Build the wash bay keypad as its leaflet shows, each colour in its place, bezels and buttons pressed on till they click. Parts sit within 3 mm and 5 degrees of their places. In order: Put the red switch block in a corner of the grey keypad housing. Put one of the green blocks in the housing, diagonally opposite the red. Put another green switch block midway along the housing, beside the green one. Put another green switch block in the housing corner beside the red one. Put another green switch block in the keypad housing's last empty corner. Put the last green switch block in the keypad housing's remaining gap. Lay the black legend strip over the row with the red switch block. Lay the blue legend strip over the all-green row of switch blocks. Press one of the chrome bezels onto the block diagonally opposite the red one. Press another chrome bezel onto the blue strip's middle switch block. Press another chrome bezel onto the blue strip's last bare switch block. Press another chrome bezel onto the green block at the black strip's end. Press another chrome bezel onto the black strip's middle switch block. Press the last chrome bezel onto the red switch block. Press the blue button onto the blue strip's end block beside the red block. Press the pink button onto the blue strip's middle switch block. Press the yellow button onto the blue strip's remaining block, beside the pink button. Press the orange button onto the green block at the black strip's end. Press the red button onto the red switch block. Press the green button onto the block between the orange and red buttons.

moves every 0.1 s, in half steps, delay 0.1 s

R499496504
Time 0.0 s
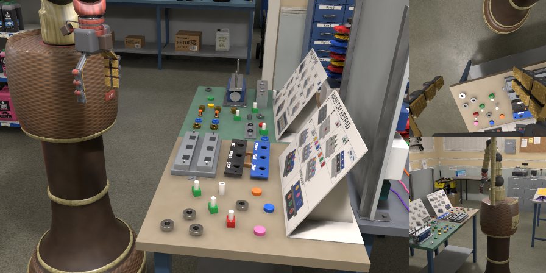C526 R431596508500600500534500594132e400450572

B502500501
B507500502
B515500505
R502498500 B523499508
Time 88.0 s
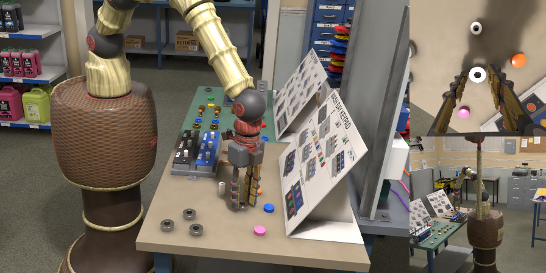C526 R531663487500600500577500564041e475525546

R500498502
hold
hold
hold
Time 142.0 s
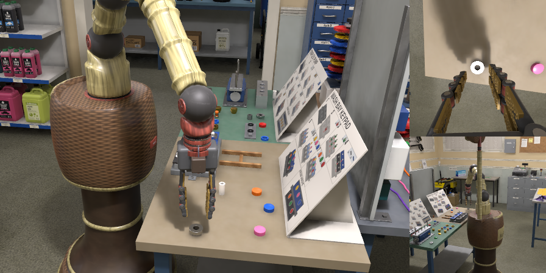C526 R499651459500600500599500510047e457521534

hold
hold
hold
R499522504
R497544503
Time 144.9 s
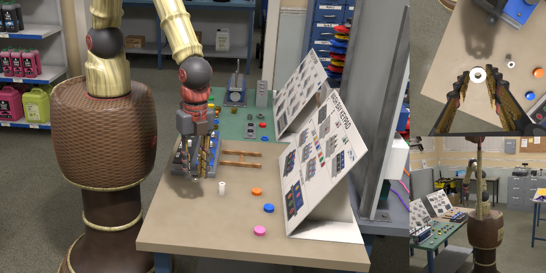C526 R497645497500600499589500546034e452503556

R491486617502466500500
R492488615502468500500
R491490617502468500500
R493490618502468500500
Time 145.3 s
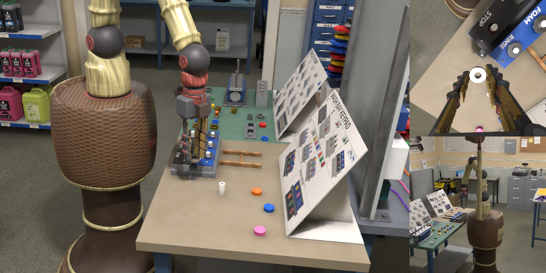C526 R495643520500600499576500565034e449495570

R493490618502466500500
R493492618502466500500
R494492616502466499500
R494492616502466499500
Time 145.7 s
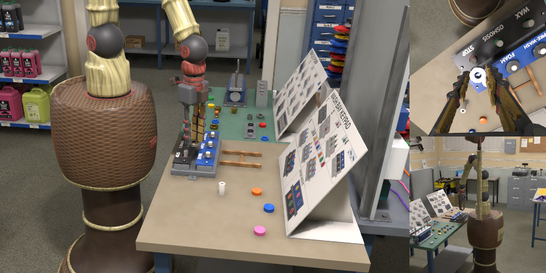C526 R494641543500600499559501581034e445490583

R492494615502466499500
R492496615502468500500
R493496612504468501500
R495500602504470501500
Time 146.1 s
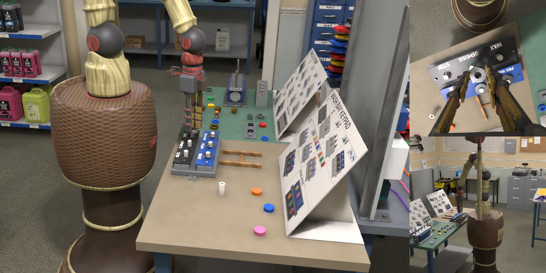C526 R493641566500600498539501592034e440486594

R497516571504478499500
R497528538
R499522512
R500508502
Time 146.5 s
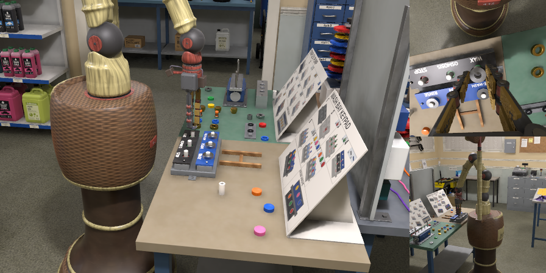C526 R492645579500600500527500596034e441486599

hold
hold
hold
hold
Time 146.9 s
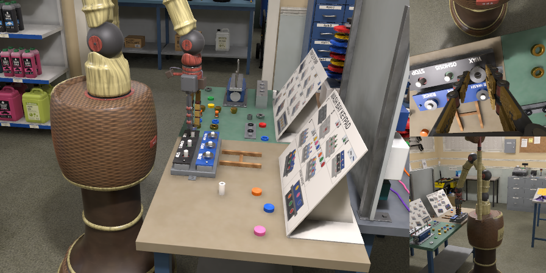C526 R492645580501600500527499596034e441487599

hold
hold
hold
R497498495
hold
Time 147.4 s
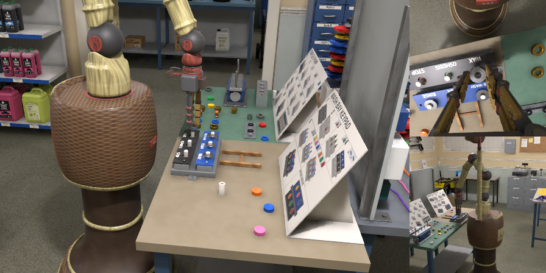C526 R492645579500600500527499596034e442487599

hold
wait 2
R500500502
R501504502
R502508500
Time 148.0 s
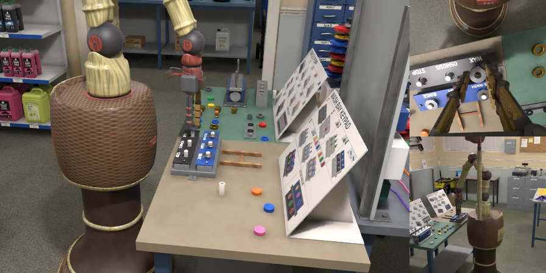C526 R492646579500600500527499596034e442487599

R500512500
R498518500
R496522499
R494528500500500500500
